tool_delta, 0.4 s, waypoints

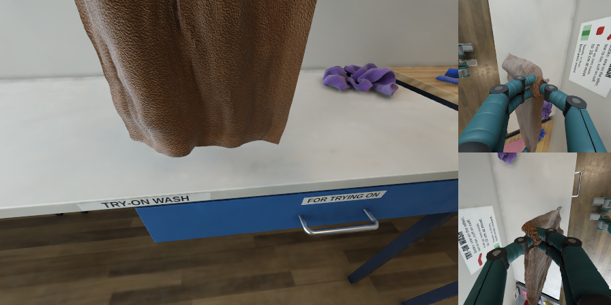R 71 -216 235, -3 91 41, 10 41 -90, 0, tips 0 -8 146, 12 6 146, -12 7 147. L -138 -219 220, -4 90 43, -8 -43 90, 0, tips 0 12 146, 12 -5 146, -12 -5 145. Base. Head -6 40. Camera 1052, 0 64 76, 100 0 0

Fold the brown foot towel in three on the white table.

R501500500t500526485i500483491m500480490 L500500501500500500499t500474486i500518490m500517491 B500500500
